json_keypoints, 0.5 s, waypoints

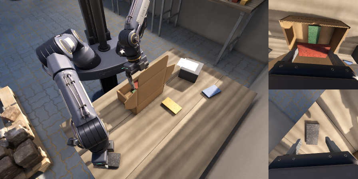R 661 -225 75, 0 0 -100, -93 37 0, 80. L 421 58 137, 33 11 -94, -30 95 1, 99. Base. Camera 863 -184 706, -56 26 -79, 43 90 -1
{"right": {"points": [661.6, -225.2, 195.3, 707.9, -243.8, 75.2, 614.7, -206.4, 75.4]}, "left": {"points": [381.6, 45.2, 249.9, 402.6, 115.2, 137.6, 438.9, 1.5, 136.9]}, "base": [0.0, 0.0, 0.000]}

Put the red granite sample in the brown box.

{"right": {"points": [664.9, -223.6, 168.9, 708.6, -247.4, 48.8, 620.4, -199.4, 49.1]}, "left": {"points": [384.4, 46.1, 215.8, 406.9, 111.5, 103.5, 440.2, 7.2, 102.8]}, "base": [-0.2, -0.1, 0.000]}
